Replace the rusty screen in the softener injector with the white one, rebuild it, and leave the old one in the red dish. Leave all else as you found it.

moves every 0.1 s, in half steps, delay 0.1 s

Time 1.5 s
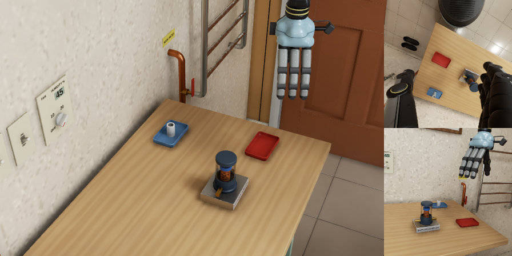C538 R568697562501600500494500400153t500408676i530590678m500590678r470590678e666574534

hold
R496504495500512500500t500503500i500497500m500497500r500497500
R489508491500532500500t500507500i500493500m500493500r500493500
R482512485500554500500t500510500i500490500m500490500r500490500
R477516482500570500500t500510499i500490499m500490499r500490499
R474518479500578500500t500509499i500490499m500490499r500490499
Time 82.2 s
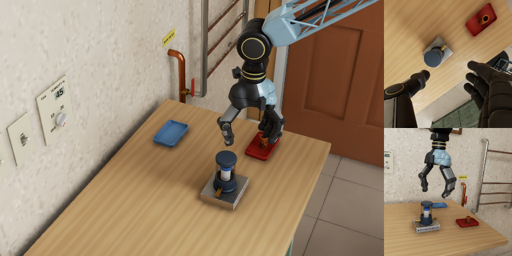C538 R538720524500600501595500531086t500445676i530553678m500554678r470553678e632589498

hold
hold
hold
hold
hold
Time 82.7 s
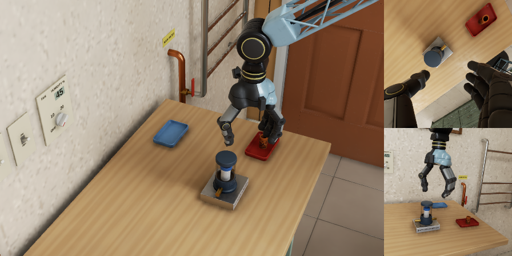C538 R538720524500600501595500531086t500445676i530553678m500554678r470553678e632589498

done
